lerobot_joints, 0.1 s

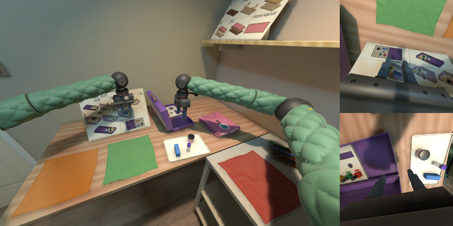R joints 85 45 -79 109 88 -98 -43, 741 -176 143, 1 0 -100, -96 -28 -1, 59. L joints 90 41 -84 101 90 -96 70, 796 164 151, 0 0 -100, -18 98 0, 32. Torso joints 542. Base. Camera 152 -14 542, 83 -13 -54, -15 -99 0
{"right_j1.pos": 85.5, "right_j2.pos": 45.4, "right_j3.pos": -79.1, "right_j4.pos": 109.5, "right_j5.pos": 88.5, "right_j6.pos": -97.9, "right_j7.pos": -42.9, "right_grip.pos": 54, "left_j1.pos": 89.9, "left_j2.pos": 41.5, "left_j3.pos": -83.9, "left_j4.pos": 101.0, "left_j5.pos": 90.3, "left_j6.pos": -95.7, "left_j7.pos": 69.7, "left_grip.pos": 29, "t1.pos": 542.4, "forward.pos": 0.0, "left.pos": 0.0, "turn_left.pos": 0.0}

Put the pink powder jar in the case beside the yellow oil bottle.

{"right_j1.pos": 84.6, "right_j2.pos": 50.3, "right_j3.pos": -78.9, "right_j4.pos": 116.7, "right_j5.pos": 89.5, "right_j6.pos": -97.6, "right_j7.pos": -40.5, "right_grip.pos": 54, "left_j1.pos": 90.0, "left_j2.pos": 41.4, "left_j3.pos": -83.8, "left_j4.pos": 100.9, "left_j5.pos": 90.4, "left_j6.pos": -95.8, "left_j7.pos": 69.7, "left_grip.pos": 29, "t1.pos": 541.1, "forward.pos": 0.0, "left.pos": 0.0, "turn_left.pos": 0.0}
